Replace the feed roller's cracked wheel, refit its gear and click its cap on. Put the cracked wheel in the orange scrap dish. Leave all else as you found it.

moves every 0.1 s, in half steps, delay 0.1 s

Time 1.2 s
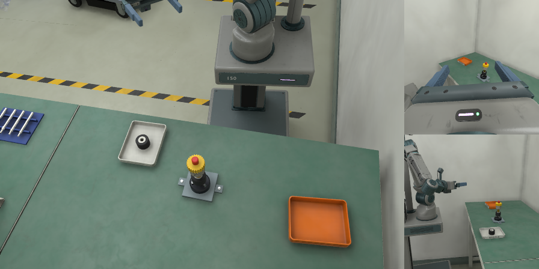C557 R463644431555511417419486444110e502590500

hold
R503504488504502500500
R508512468508504503500
R516524439516508505500
R522532413522512505460
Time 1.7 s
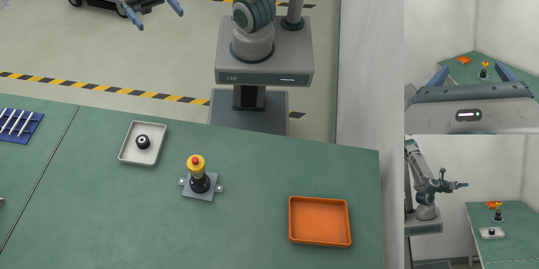C557 R464646427554514417418487445110e503590498

R525536395528514506460
R527536392530514508468
R527536392530516508500
R525536391528516508500
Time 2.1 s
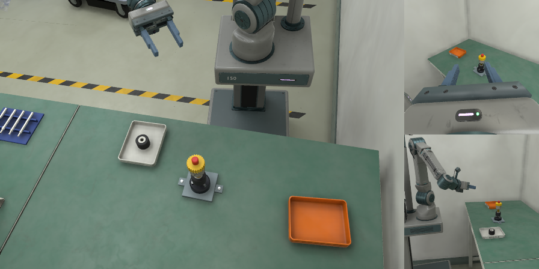C557 R469653405545533417413494451061e509586485

R525536391528516508500e516496471
R525534393530516508500e501500482
R527534394530516508500e483504487
R527536394530514508500
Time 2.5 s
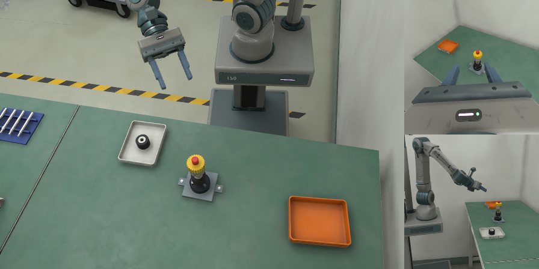C557 R474661383533552422408498460061e513585478

R525538395530514508500
R523540397527516510500e436518464
R525542401527516510500e440522446
R520546407526516508500e451524426
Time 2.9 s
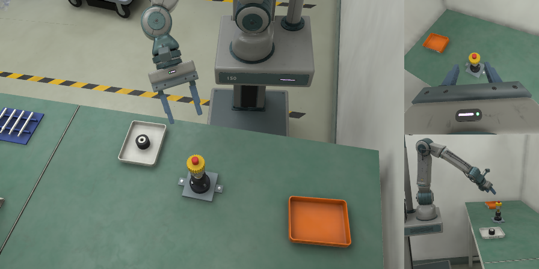C557 R479669361522569431405500469061e501588474

R517548423524514508500e471522420
R512548447518510505500
R506536470512508505500
R501518488506504502500
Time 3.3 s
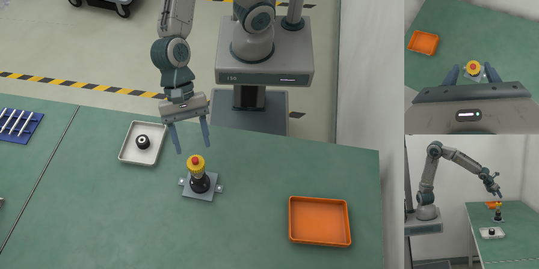C557 R482679347514580441403500477061e494592459

hold
hold
hold
R500516494500494500474
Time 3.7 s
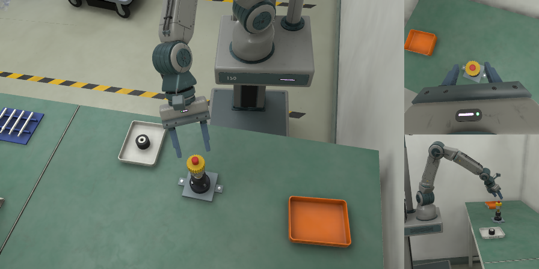C557 R482680346513581442402500478061e494593456

R501534490500488500500
R499544490500488500500
R500540494500492500500
R502524498
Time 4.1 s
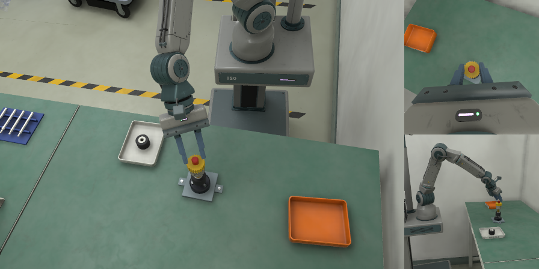C557 R482687344517581443404500472035e489596453

hold
hold
R500500500500500500466
hold
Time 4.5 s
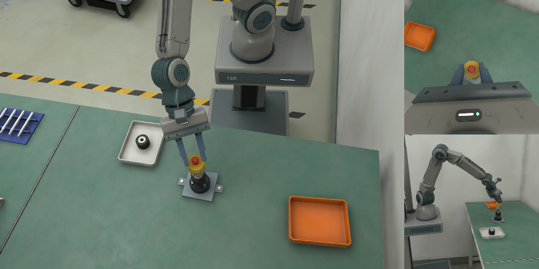C557 R483689344517581443404500471034e487597452

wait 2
R498498500
R498490500
R498480500
R500468500
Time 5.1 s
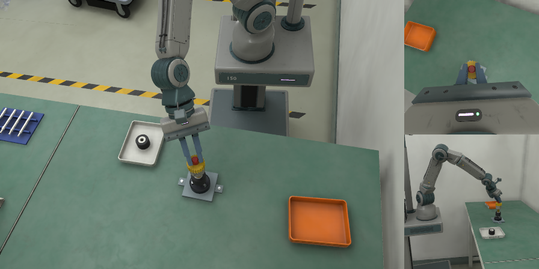C557 R483689344518581444404500471017e487597452

R500464504
R495472516
R490476533500502500500
R484504557
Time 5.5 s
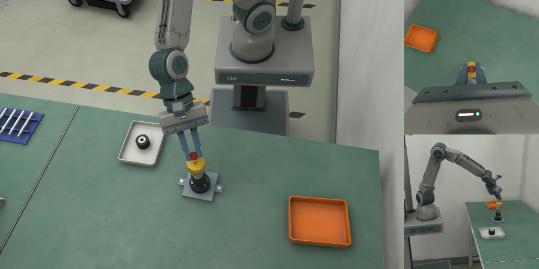C557 R482683345517581443404500471017e490595455

R477540571500504500500e487496545
R475568570500504498500
R478582563500504498500
R484592551500504500500
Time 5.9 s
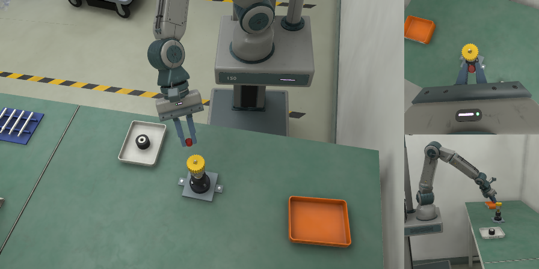C557 R478689358516580443404500474017e489594464

R487598541500506500500
R490602529502506500500
R493602522
R495588512500504502500
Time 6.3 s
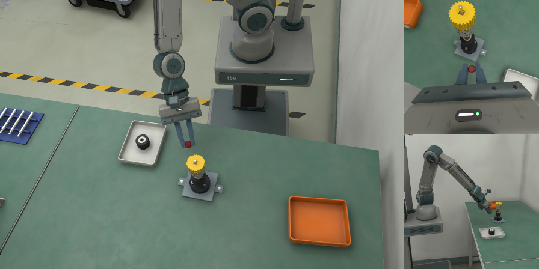C557 R475709367514580442403500477017e476601464

R498568506
R500546502
R502532500
R500516500
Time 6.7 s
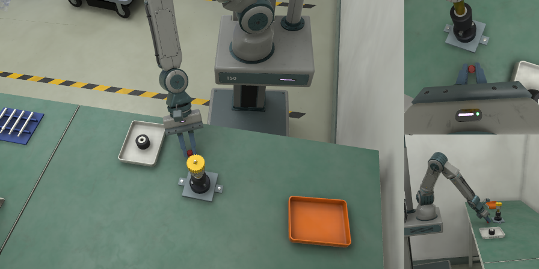C557 R475724369513580442402500478017e465610461

hold
hold
R500500500
hold
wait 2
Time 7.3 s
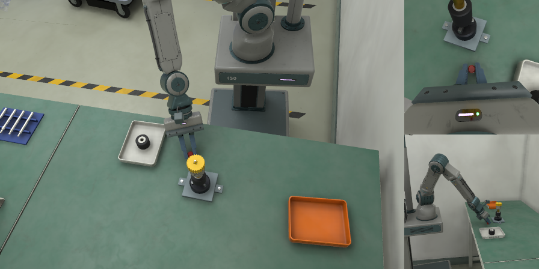C557 R475726369512580442402500479017e464612460

R500500500500500500517
hold
hold
hold
R500492500
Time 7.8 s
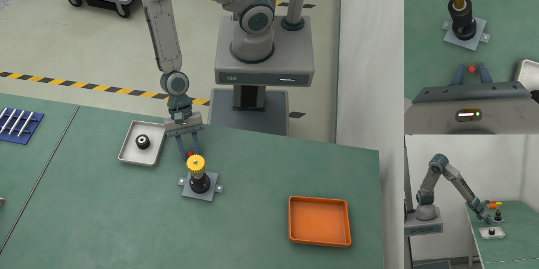C557 R475726369512580442402500479034e464612460

R500476500
R500452498
R503424490500498498500
R507406480500496498528
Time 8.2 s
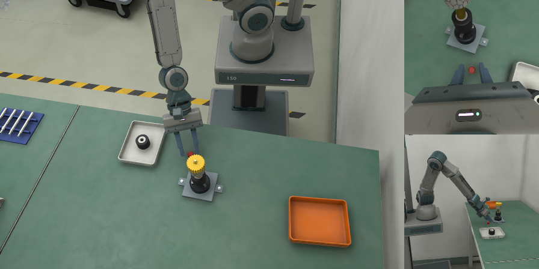C557 R475719369513580442402500479034e468608462

R512400467500494500500
R517402455498494500500
R520408441498494500500
R521418433498494500500e540484477
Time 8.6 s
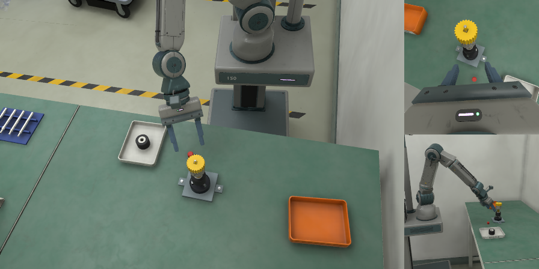C557 R477698361515580442403500475062e483597463

R523432425498494500500
R523454431
R518490449500496500500
R510522469
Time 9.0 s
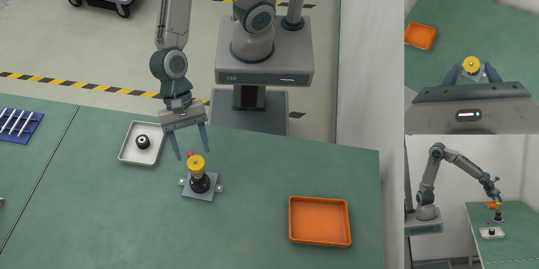C557 R482686346517580442404500472062e490595456

R501538486
R500536498
R500520502
hold
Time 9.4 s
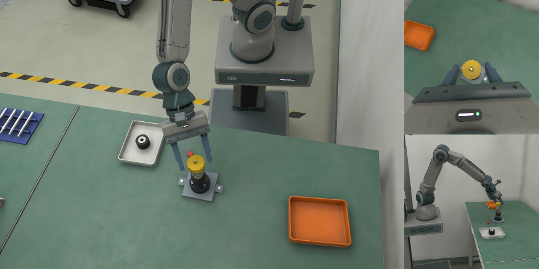C557 R483693344518580442405500470062e486598451

hold
hold
R500500500500500500460
R500500500500500500460
R500500500500500500460
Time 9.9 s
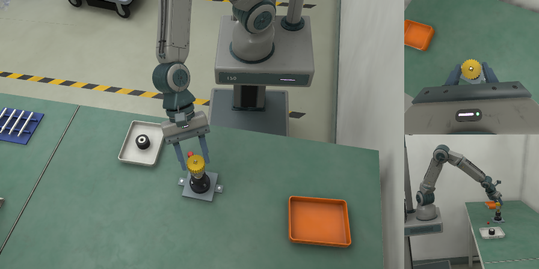C557 R483693344518580442405500470046e486598451

R500500500500500500490
R500496500500500500490
R500484500500500500490
R500470500
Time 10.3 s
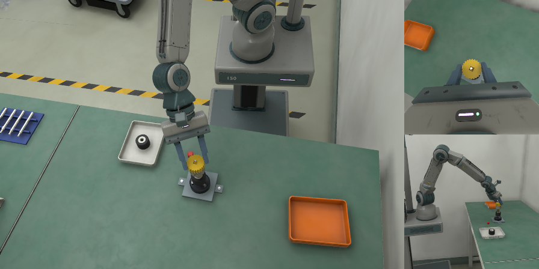C557 R483693344518580442404500470045e486598451

R500456500
R490452497
R469458490500502498500
R441478482500504498500e476514494
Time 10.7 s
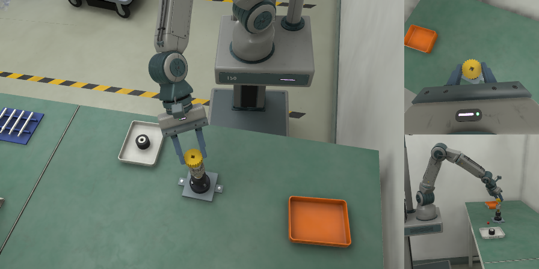C557 R481684344517580442404500471045e490596453

R420510474498506500500e451530481
R410540470498506500500e440544470
R412562470500506500500e438552464
R422578475500506500500
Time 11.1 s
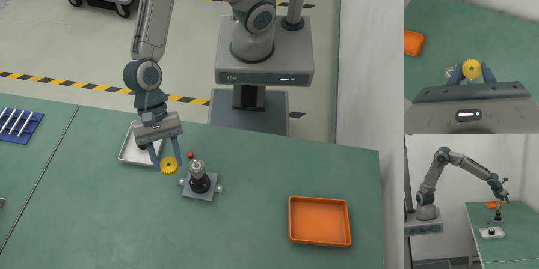C557 R464687338516579441403501474045e482601449

R433588479500506502500
R445596482500506502500
R459602485500506500500
R468600492498508500500
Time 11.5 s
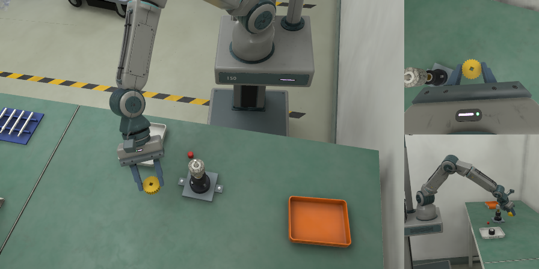C557 R451707334513580441402500478045e470614442

R482588497
R494568500500504500500
R500546500
R500528500
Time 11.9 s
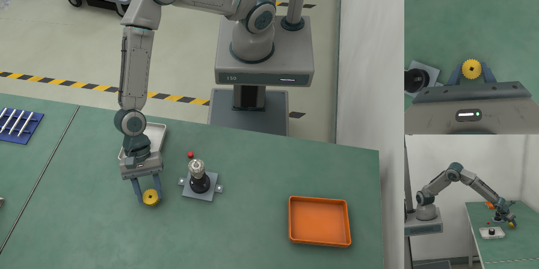C557 R448724333512579440402501482045e462624437

R500512500
hold
hold
R500500500
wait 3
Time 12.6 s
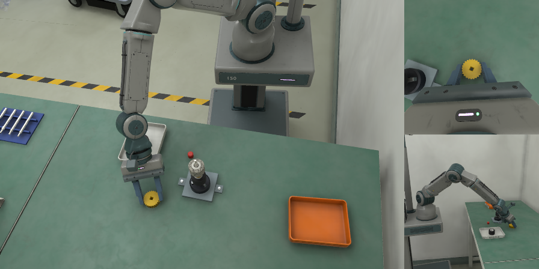C557 R448726333511579440402500482045e461626436

R500500500500500500517
hold
hold
hold
R500496500
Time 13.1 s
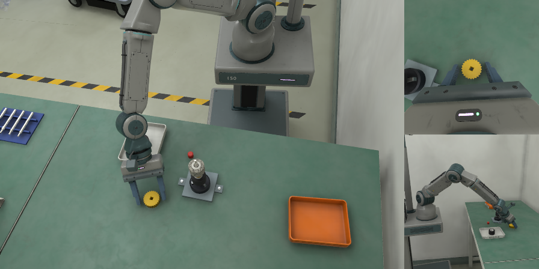C557 R448726333511579440402500482062e461626436

R500480500
R502458500
R506430500500498500500
R510408503500494500496
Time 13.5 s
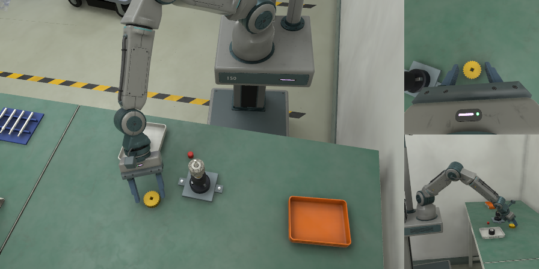C557 R448720333511579440402500482062e463624437

R518396507500494500500
R527394510500494500500
R543400513500494500500e546444531
R555410516500494500500e548446535
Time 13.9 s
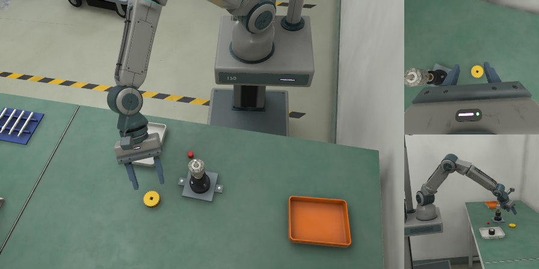C557 R452699335514579441403500478058e472612441

R569424523500494500500e552448536
R582440526500494500500e556450536
R594464530500494500500
R594488530500494500500
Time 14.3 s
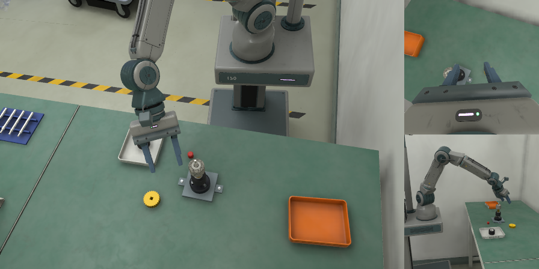C557 R468684339516579441403500474058e483601449

R576518525
R553542516502496500500
R526560508
R508564503
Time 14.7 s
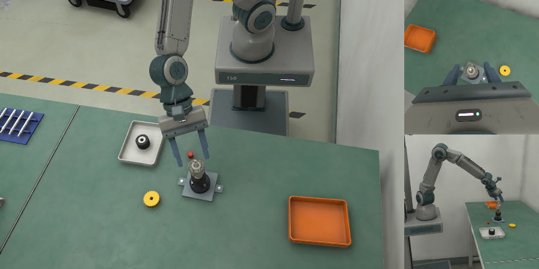C557 R482689344518580442404500471058e490596452

R500558500
R498544500
R500524500
R500508502
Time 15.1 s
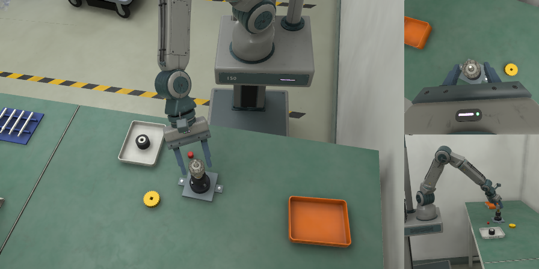C557 R483700344518580442404500470058e484600448

hold
hold
R500500500500500500460
R500500500500500500460
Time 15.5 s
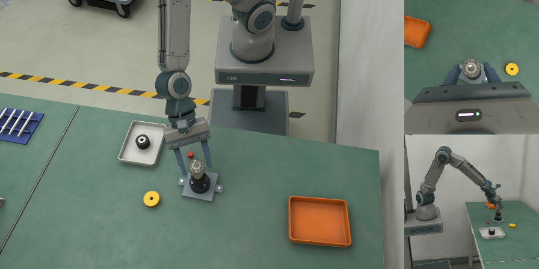C557 R483700344518580442404500470056e484601448

R500500500500500500460
hold
R500496500
R500484500
R500470500
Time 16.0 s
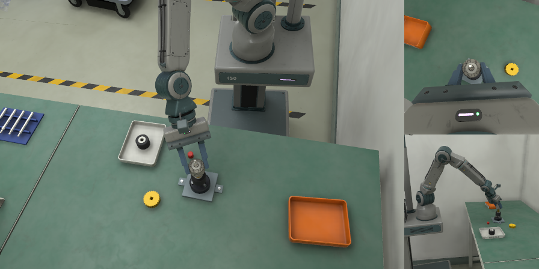C557 R483700344518580442404500470041e484600448

R500454500e515486517
R500444500e519482521
R500442500e525480520
R506444496e529482514
